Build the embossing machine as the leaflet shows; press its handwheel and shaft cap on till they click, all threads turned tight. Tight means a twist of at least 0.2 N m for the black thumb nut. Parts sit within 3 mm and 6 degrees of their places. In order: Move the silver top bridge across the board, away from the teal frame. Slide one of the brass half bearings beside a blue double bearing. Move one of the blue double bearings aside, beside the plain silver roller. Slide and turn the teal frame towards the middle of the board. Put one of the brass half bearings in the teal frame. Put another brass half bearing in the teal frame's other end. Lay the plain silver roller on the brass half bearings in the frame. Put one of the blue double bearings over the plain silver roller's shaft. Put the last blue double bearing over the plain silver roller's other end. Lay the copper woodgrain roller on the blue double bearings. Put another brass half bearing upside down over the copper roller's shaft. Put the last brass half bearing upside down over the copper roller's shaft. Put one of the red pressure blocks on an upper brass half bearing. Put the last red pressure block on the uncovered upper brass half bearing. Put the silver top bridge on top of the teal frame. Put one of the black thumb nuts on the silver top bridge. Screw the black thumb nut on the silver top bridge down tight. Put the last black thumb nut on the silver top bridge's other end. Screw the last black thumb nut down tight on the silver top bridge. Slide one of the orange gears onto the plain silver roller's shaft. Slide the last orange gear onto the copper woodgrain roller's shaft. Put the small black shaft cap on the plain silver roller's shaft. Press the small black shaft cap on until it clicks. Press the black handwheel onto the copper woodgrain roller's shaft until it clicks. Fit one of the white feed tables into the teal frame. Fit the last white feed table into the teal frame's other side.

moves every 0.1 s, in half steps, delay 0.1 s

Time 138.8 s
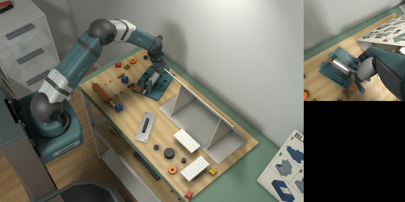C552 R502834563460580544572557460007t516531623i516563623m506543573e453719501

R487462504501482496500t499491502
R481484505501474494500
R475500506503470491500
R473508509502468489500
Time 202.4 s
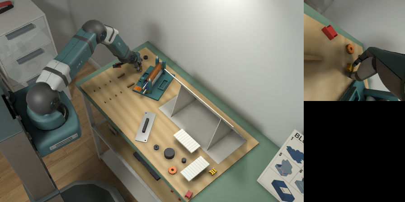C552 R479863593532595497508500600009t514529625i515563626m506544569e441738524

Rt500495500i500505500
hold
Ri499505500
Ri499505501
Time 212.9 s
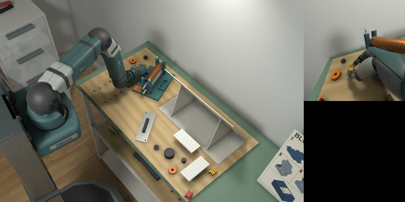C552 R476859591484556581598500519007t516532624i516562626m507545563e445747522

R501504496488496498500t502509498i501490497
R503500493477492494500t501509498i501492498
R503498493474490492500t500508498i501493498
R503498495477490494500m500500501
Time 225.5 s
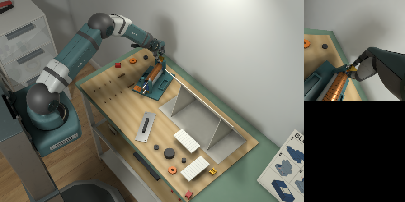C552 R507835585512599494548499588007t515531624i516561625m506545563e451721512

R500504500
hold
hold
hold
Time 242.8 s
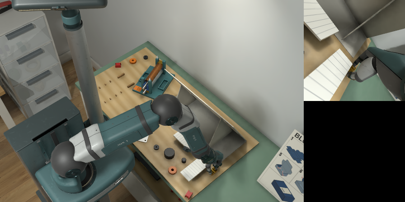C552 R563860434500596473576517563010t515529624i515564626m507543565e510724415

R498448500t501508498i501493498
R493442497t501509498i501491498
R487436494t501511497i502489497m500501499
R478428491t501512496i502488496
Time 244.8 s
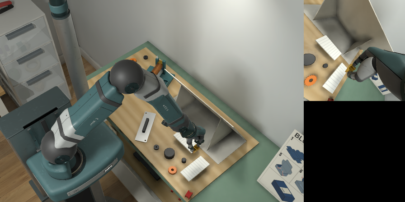C552 R540825444500596473576517563010t515530624i515564625m507545563e482692421

B437500500
B441500500
B448500500
B459500500
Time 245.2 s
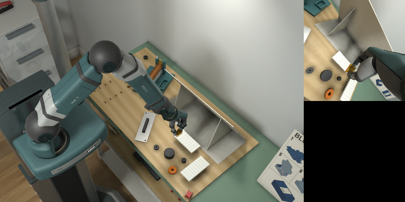C552 R523825464501596473576517563010t515530624i515564625m507545563e465692441

B471500500
B485500500
B496500502
B501500507
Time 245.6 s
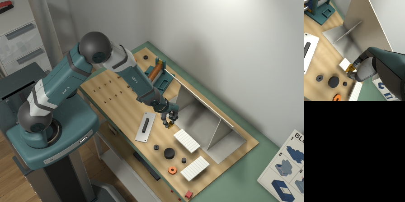C552 R516825472501596473576517563010t515530624i515564625m507545563e457692451

B501500515
B500500524
R497498505 B500500531
B500500538
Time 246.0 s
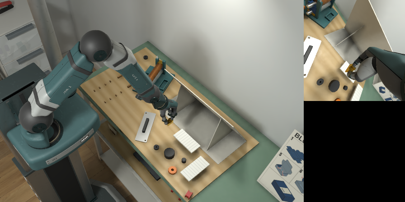C552 R515825478502596473572517567010t515530624i515564625m507545563e456692453

B500500544
B500500550
R498500502 B500500556
B500500563
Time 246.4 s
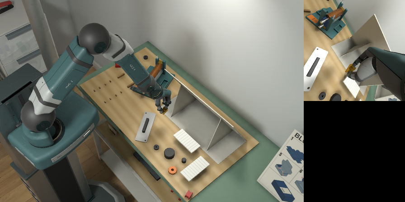C552 R509825495505596474563517576010t515530624i515564625m507545563e454692461

B500500568
B500500572
R498498500 B500500575
B500500579
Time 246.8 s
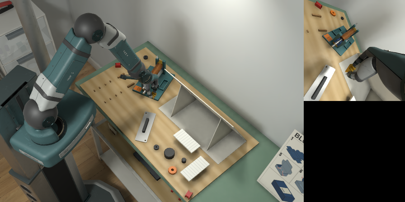C552 R496825518510596475546517587010t515530624i515564625m507545563e449692474

B500500581
B500500584
B500500585
B500500587
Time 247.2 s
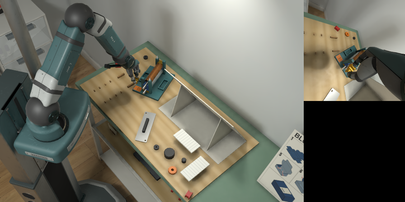C552 R474825541516596478524517595010t515530624i515564625m507545563e440691487

B500500587
B500500587
B500500586
B500500584
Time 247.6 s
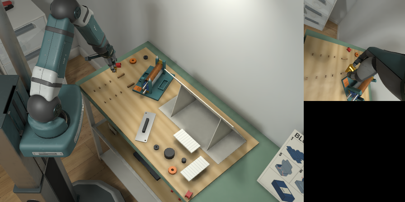C552 R446825560521596483499517598010t515530624i515564625m507545563e426691498

B500500582
B500500579
Rt502515496i502486496 B500500576
B500500571
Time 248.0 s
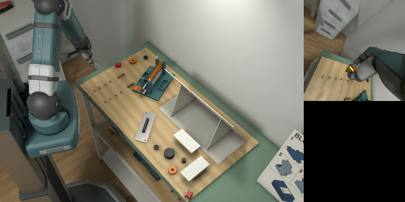C552 R416825570524596489476517596010t515530624i515564625m507545563e411691506

B500500566
B500500561
B500500556
B500500549
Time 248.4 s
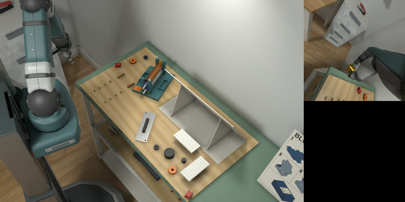C552 R391825573526596493458517589009t516530624i515564625m507545563e398691509

R502500500 B500500543
B500500536
B500500529
B500500522
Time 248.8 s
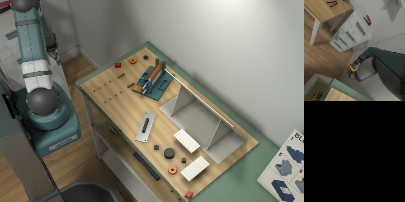C552 R376825572527596497448517584009t516530624i515564625m507545563e389692510

B500500515
R502500500 B500500507
hold
hold
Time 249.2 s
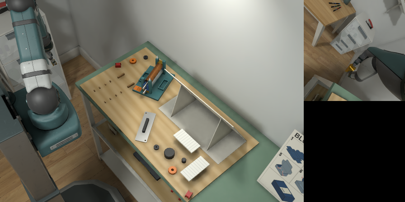C552 R371825571527596498445517582009t516530624i515564625m507545563e386692510

hold
R523506492500504500500
R548514486500510500500
R572522480500516500500
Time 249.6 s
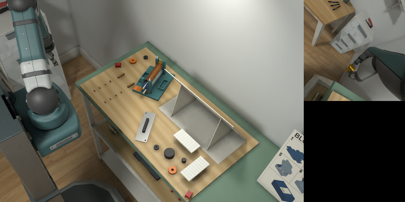C552 R374826570527596497447517583009t516530624i515564625m507545563e387692510

R583528476500518500500
R593530474500520500500
R599530473500522500500t501512497i502487496
R601530473500524500500t501510497i502488497m500500499
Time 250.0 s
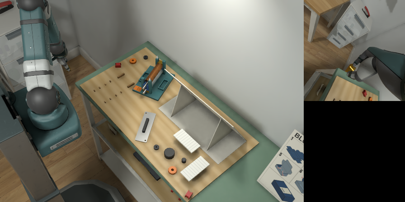C552 R391832565526596494459517589009t516530624i515564625m507545563e394693513

R601532471500524500500t501512496i502487496
R603530473500524500500t501514496i502485496
R601530473500524500500i502485495
R603530473500526500500t501514496
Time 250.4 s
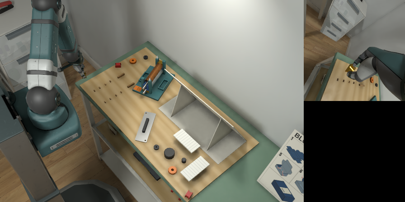C552 R411839559524596489475517595009t516530624i515564626m507545562e406696516

R603530471500526500500
R603530471500526500500
R603532471500526500500
R603530471500526500500
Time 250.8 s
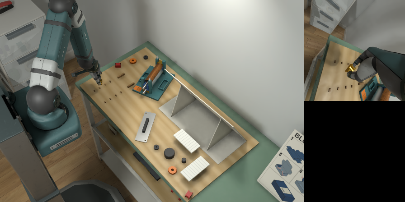C552 R432845553522596484494517598010t516530624i515564625m507545562e419702517

R603530471500526500500
R603530471500526498500
R601530471500524498500
R591532473500522498500
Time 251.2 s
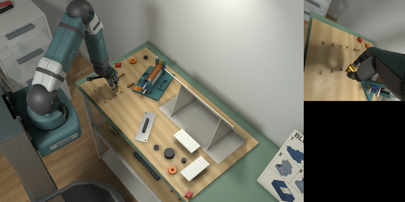C552 R452852547518596480513518598010t516530624i515564625m507545562e434708516

R577532477500520500500
R558530482502514500500
R538528488502508498500
R521526492500504498500
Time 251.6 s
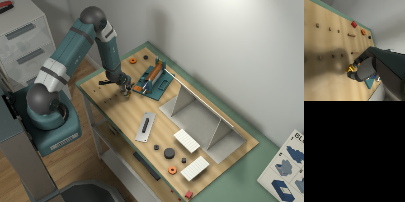C552 R466859543516596478525517595010t516530624i515564625m507545562e445715514

R510522496t500510497i502490497
R502512498t500506498i501494498
Rm500500501
hold
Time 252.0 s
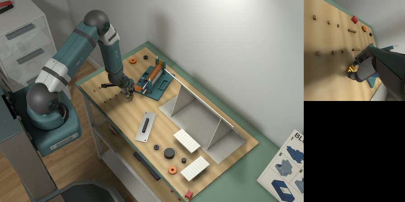C552 R468862542516596478526517595011t516529624i515564625m507545562e448719514

R500500500
R500500500500498498500t500505499i501494499
R498502500499488492500t500504499i501496499m500499502
R496502501498476486500t500503500m500499503
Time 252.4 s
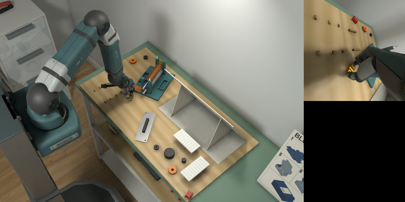C552 R468862542517596478525517595011t516529624i515564625m507545563e447719514

R496502499497470482500i500497499m500499503
R496502499497468480500m500500503
R495502497497470480500t500504499
R495502497499470480500
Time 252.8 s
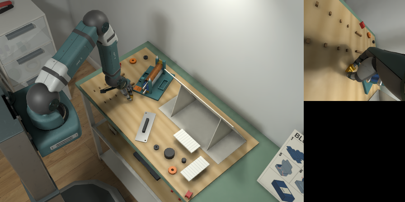C552 R468862542534592482506517598011t515528625i515565625m507544567e447720515

R496502499500472478500
R495504497502472477500
R495504497504472475500m500500501
R495502497504476475500t500503500i500497500
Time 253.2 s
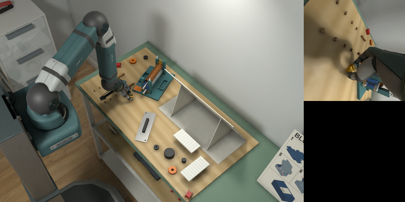C552 R468863542551585491488517598011t515529624i515565625m507544567e446722517

R497502496502484486500m500500502
R498502498501494494500
hold
hold
